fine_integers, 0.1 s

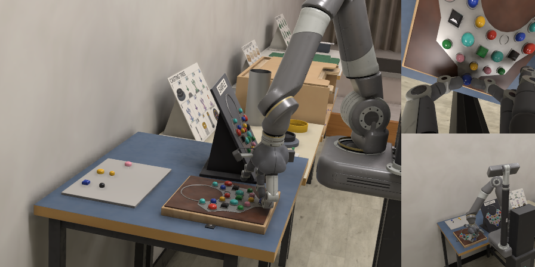R 291 233 882, 6 -13 -99, 42 -90 14, 15, tips 0 -22 159, 30 116 165, 0 16 160, -30 111 167. Camera 74 1777 1525, 24 -93 -29, -96 -28 8
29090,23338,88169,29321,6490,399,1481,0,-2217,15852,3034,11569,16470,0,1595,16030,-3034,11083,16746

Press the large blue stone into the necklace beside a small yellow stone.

29193,23337,87558,29398,6502,451,30,0,-917,15152,3034,11069,16770,0,-405,14830,-3034,10283,17246
